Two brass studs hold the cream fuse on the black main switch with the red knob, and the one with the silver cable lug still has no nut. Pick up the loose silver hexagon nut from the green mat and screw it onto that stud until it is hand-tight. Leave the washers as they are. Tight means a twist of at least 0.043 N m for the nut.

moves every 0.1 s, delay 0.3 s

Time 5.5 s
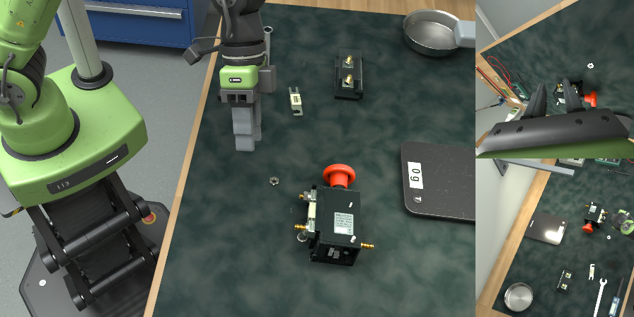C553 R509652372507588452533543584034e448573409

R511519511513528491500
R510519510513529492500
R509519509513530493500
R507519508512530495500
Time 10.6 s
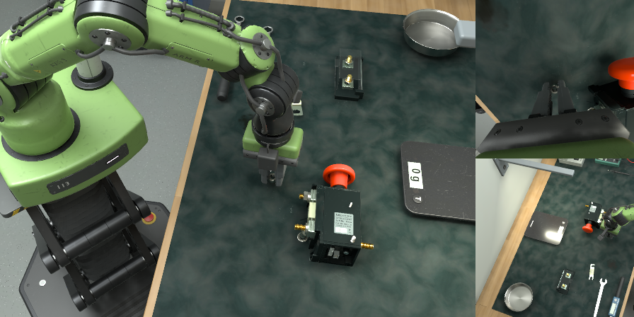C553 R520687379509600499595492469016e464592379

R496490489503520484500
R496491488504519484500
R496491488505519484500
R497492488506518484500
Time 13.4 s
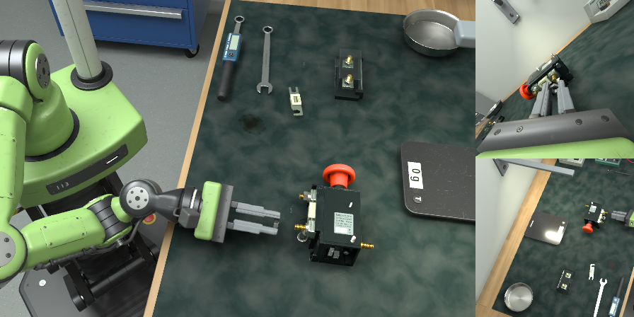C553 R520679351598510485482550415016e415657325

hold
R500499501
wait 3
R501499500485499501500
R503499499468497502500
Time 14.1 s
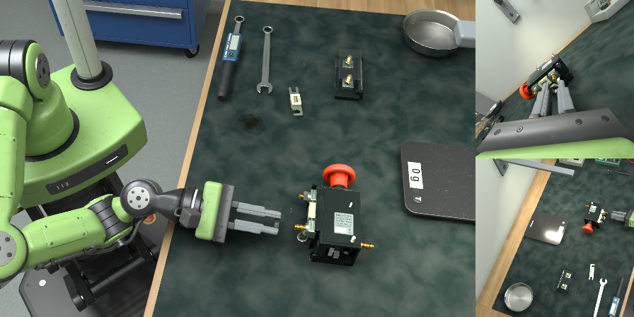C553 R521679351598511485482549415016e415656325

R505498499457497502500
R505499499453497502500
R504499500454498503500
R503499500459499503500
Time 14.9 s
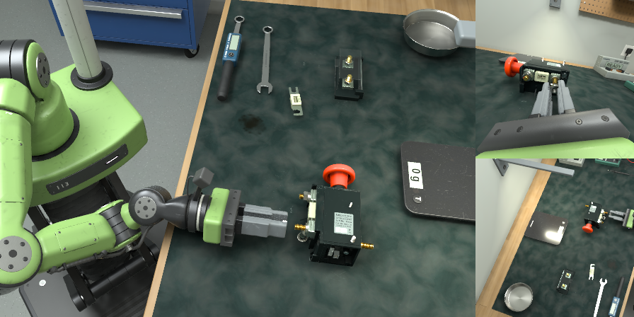C553 R524679350599501485486459410016e417663327

hold
R500498500
hold
hold
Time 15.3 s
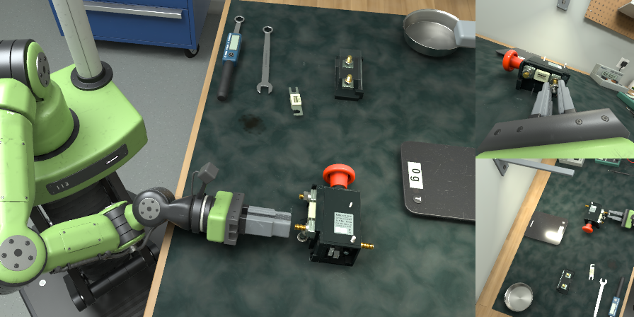C553 R526679350599500485487450415016e419663327

hold
R501499500
R502500499
R502499499
R501499500
hold
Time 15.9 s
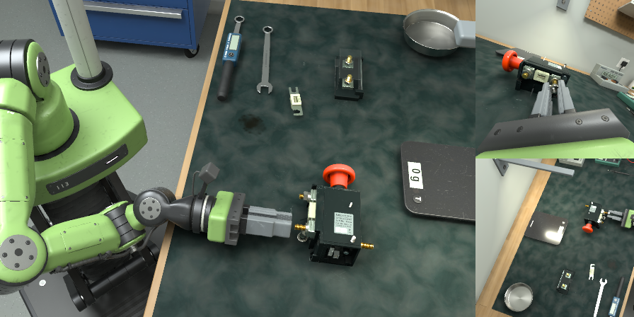C553 R526679350599500485487450414016e419663327

R500499501
R501498500
R501498500502500499500
R499499500510500498500
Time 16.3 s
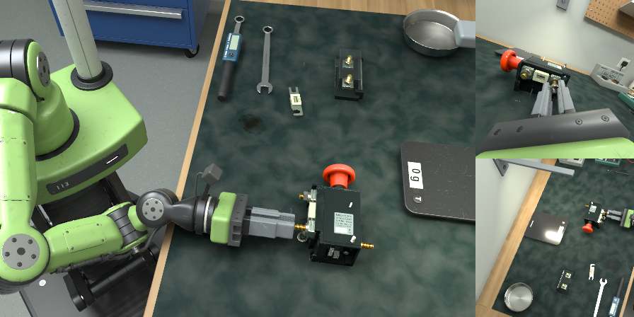C553 R527679349599500485487450414016e420662327

R499498500519500496500
R499498500529501495500
R499499500538501493500
R499499500543500492500
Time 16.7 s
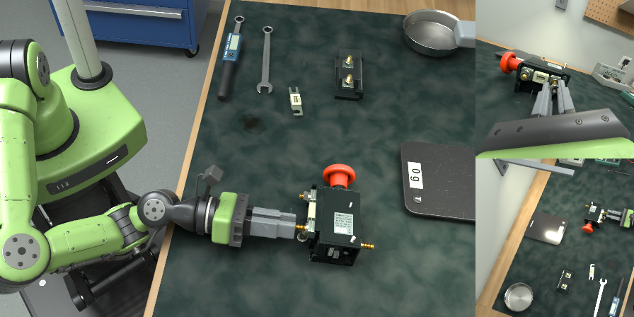C553 R528679349599500485487456411016e420662327

R499499500543501492500e495510502
R499499500538501493500
R499499500530500494500
R499499500517500497500
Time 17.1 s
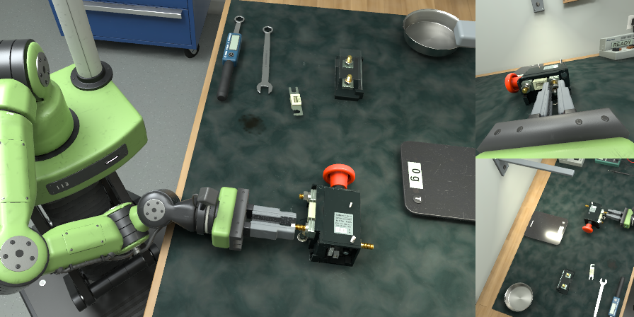C553 R528679349599500485485507401016e419664327

hold
hold
hold
R499499500500500500510
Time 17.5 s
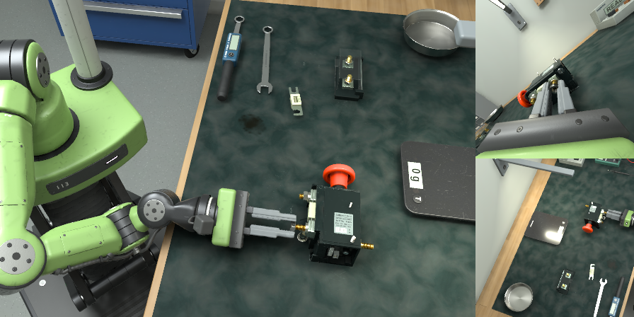C553 R528679349599500485487550414016e418667328

R499499500500500500508
hold
hold
hold
R499498501
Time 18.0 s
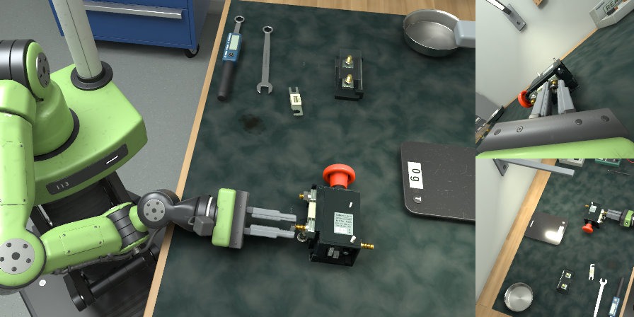C553 R528679349599500485487550414023e418666328

R499498501488500503500
R499498501466500508500
R499499501451499511500
R499499501446498513500
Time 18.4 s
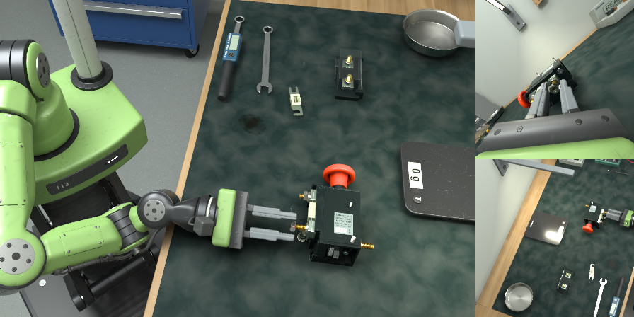C553 R528679349599500485486548413024e418667328

R498499501445498513500e504484497
R498499501445497513500
R498498501445496512500
R499498500445496510500
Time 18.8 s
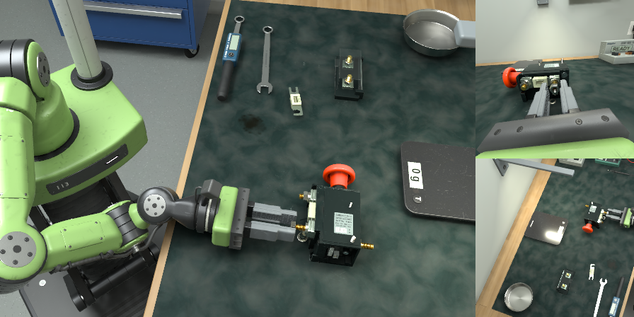C553 R528679349599505484486478404024e420660327

R499499500445496509500
R499499500444495510500
R499499501456496508500
R499498501479498503500
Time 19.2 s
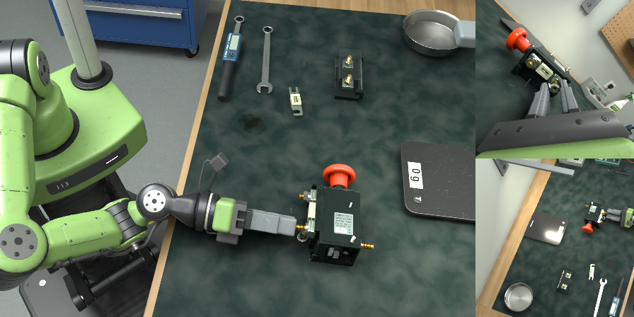C553 R527679349598508484499413451024e422654326

hold
hold
R499499500
R499499500500500500490
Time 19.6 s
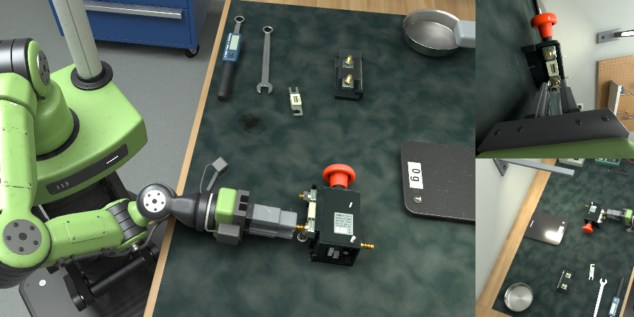C553 R527679349599508485508400499024e424652326

hold
hold
hold
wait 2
R499499501513501498496
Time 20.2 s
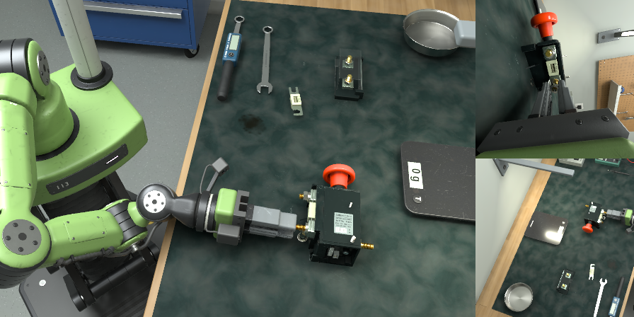C553 R527679349599508485508400499017e424652326

R499499501537503494500
R499499501553505491500
R499499501558505490500
R499499501559505490500
R499498501559504490500e493508500
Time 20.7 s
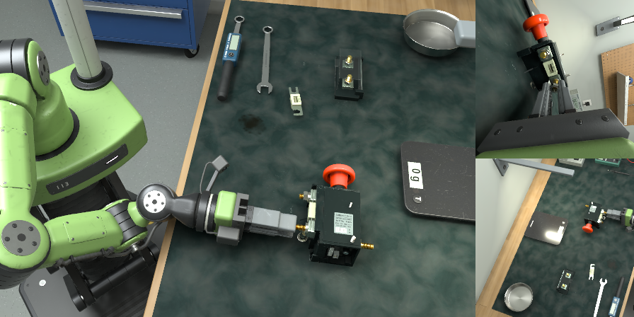C553 R527679349599508485504403474017e423652326

R499498501559504490500
R498498501560505489500
R498498500560506489500
R499498500560505490500
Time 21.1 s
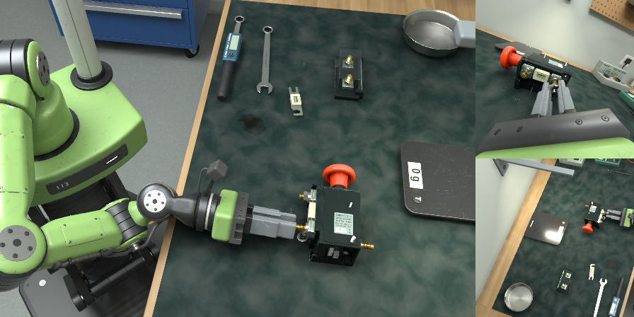C553 R527679349598508485489458410017e421656326

R499498500559505490500
R499498500559506490500
R499498500560506490500
R498499500560505490500
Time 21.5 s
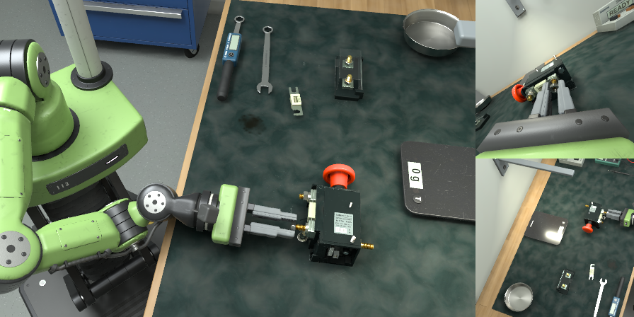C553 R527679349599508485483545412017e419659326

R498499500546504492500
R498499500523502496500
hold
hold
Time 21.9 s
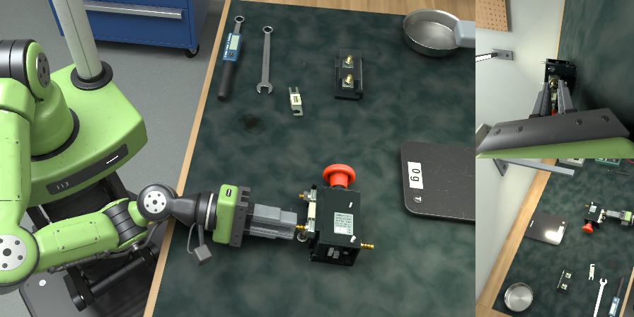C553 R528679349599508485489598481017e417662327

R498499500499501501510
R498499500499501501507
R498499500500500500500
hold
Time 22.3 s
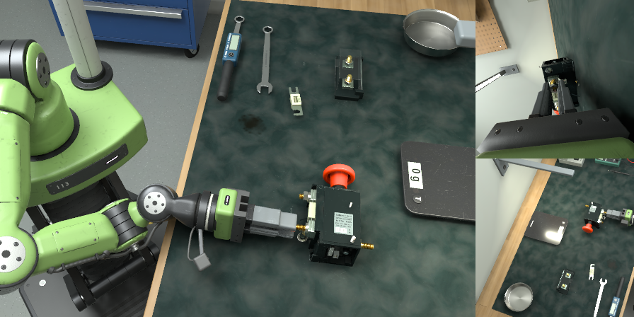C553 R528679349599507485493600502017e417663327

R499498501496500501500
R500498501475498504500
R500499501453496508500e502496499
R499499501443495510500
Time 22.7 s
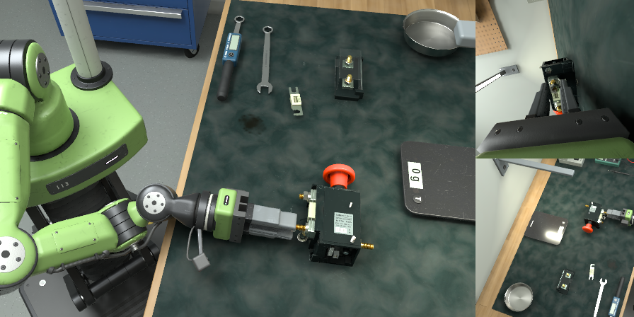C553 R527679349599508485492600501024e417663327

R498498500441495510500
R498498500440495510500
R499499501440495510500
R500499501441495509500
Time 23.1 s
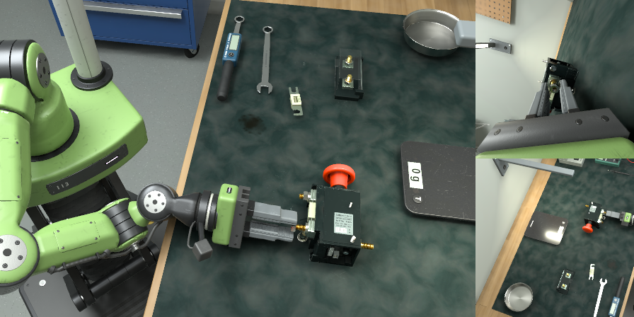C553 R527679349598508485485583447024e418661326

R499499500441496509500
R499498500441496510500
R499499501441495510500
R499499501441495510500
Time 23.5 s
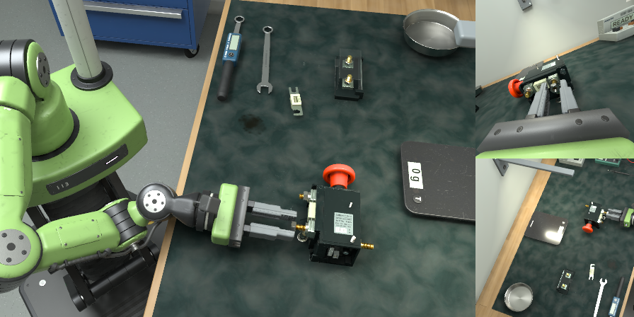C553 R527679349599508485484509402024e420657326

R499499500440495510500e503495500
R499498501440495510500
R498499501445496509500
R499499501465498506500
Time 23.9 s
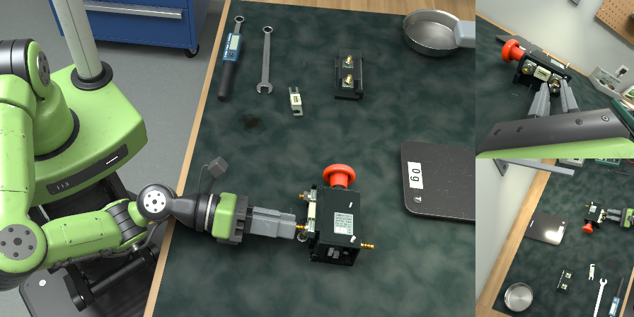C553 R527679349598508485495428430024e422654326

R499498500487499502500
hold
hold
R499499501
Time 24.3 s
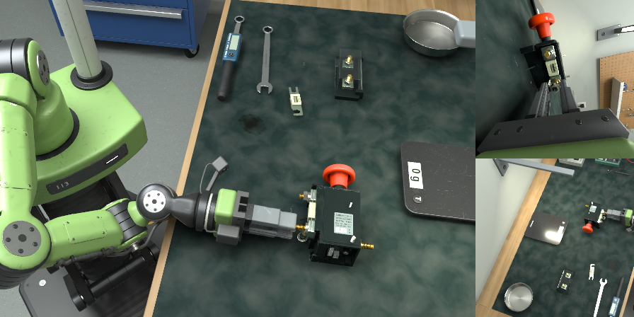C553 R527679349598508484507400497024e424652326

hold
R499499501500500500490
hold
hold
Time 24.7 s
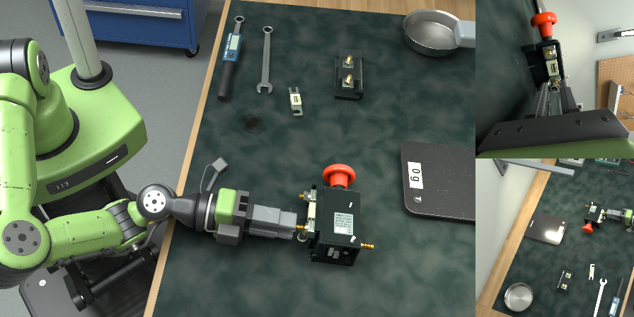C553 R527679349599508485508400499024e424652326

hold
hold
hold
R499499500513501498500
R499499500536503494496
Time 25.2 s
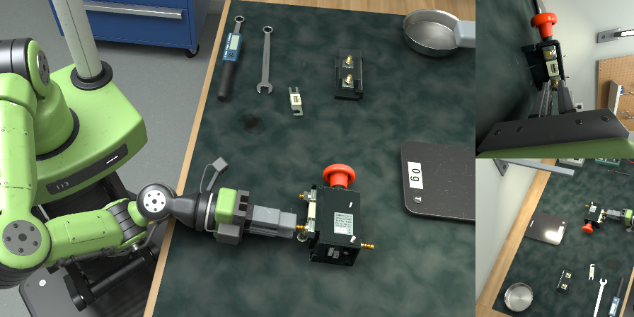C553 R527679349599508485508400499017e424652326

R499499500553504491500
R499499500559505490500
R499499500560505490500
R499499500559505490500
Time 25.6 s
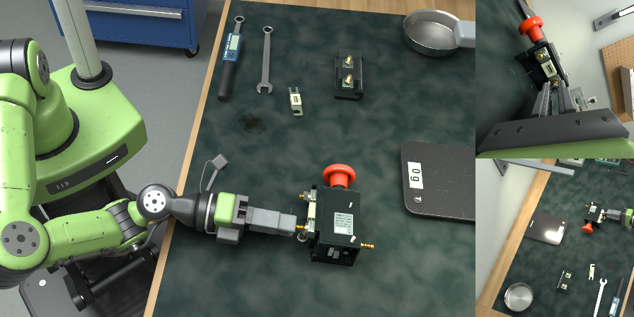C553 R527679349599508485502407465017e423653326

R499499500559505490500
R499499500560505490500
R499499501560505490500e494511501
R499499501559505490500
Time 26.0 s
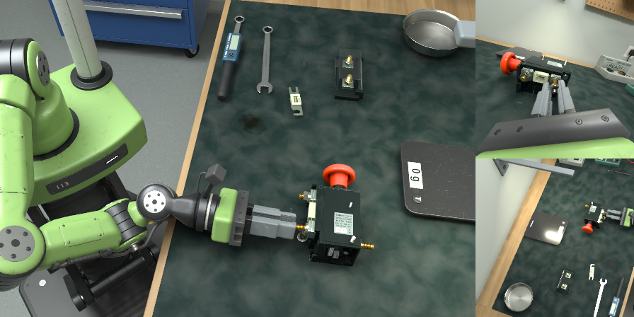C553 R527679349599508485488469406017e421655326

R499499501559505490500
R499499501559505490500
R499499501559505491500
R499499501560505491500
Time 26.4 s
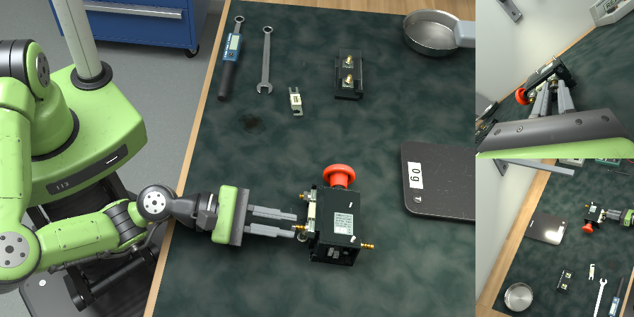C553 R527679349599508485483545412017e419659326

R499499501547504493500
R499499501523502496500
R499499501506501499500
hold
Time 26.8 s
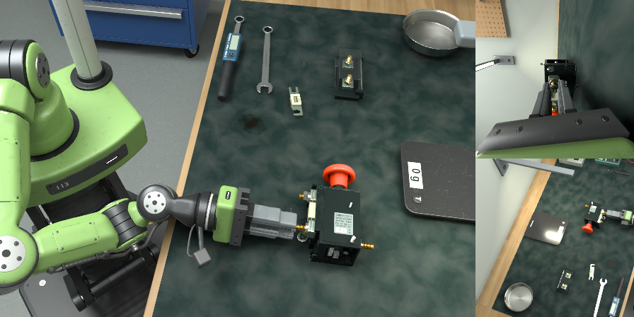C553 R528679349599508485491599490017e417662327

hold
R499499501500500500510
R499499501500500500507
hold
hold
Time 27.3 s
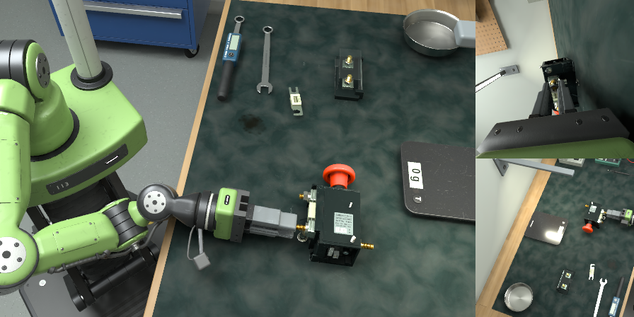C553 R528679349598508484493600501017e417663327

R499498500487499503500
R499498500463497506500
R499498500447496509500e503495499
R499499500441495510500
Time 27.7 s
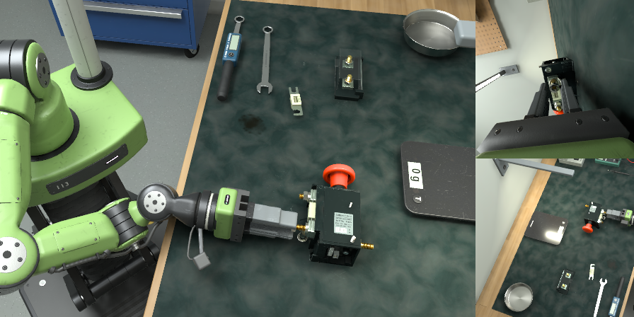C553 R528679350598508485492600501024e417664327

R499499500440495510500
R499499500440495510500
R499499501441496510500
R499498501441495510500
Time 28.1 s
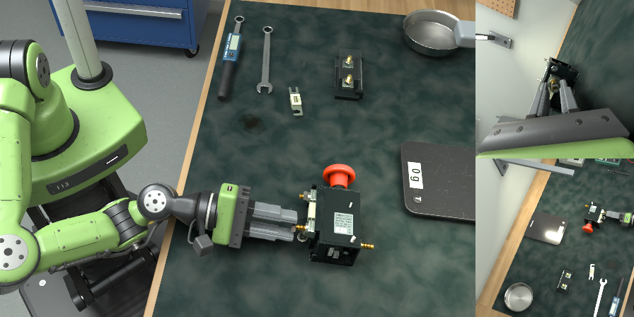C553 R528679349598508484485584447024e418661326

R499499501441495510500
R499498500440495510500
R499499500441495510500
R499499500441495510500e503496500
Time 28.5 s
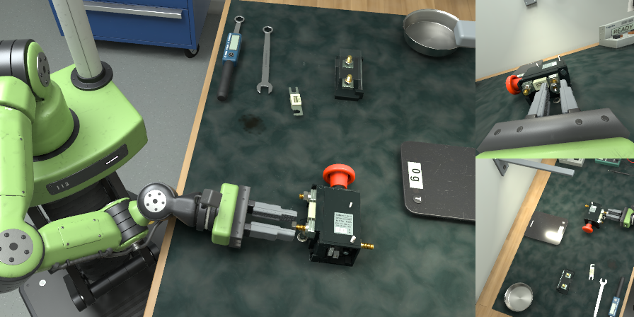C553 R528679349598508485485498401024e420657326

R499499501440495510500
R499498501440495510500
R499499501454496507500
R499498500477498503500
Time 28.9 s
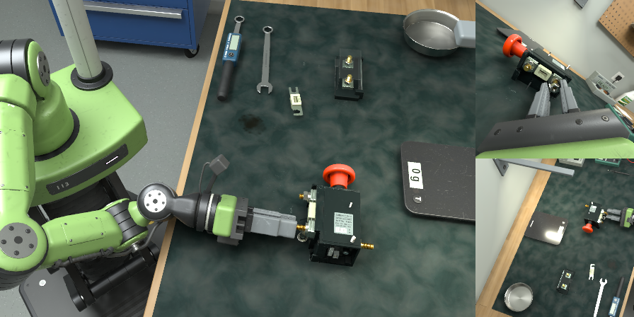C553 R528679349598508485495428430024e422654326

hold
hold
hold
R499499501500500500490
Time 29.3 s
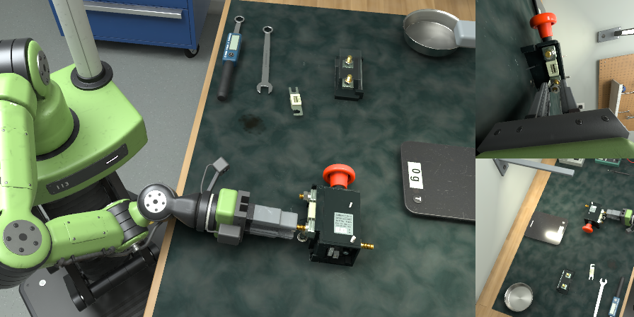C553 R528679349599508485508400498024e424652326

hold
hold
hold
hold
hold
